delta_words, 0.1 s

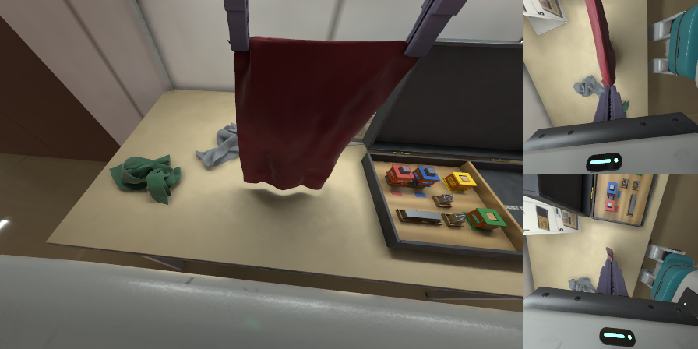R 211 89 281, 0 100 -1, -9 -1 -100, 2. L -31 89 302, 0 100 0, -10 0 -99, 2. Base. Head 6 54. Camera 1267, 0 81 58, 100 0 0

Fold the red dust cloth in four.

R right 10 up 6 away 25 tipaway 0 close 1 L right 8 up 7 away 25 tipaway 0 close 2 B500500500 E500500
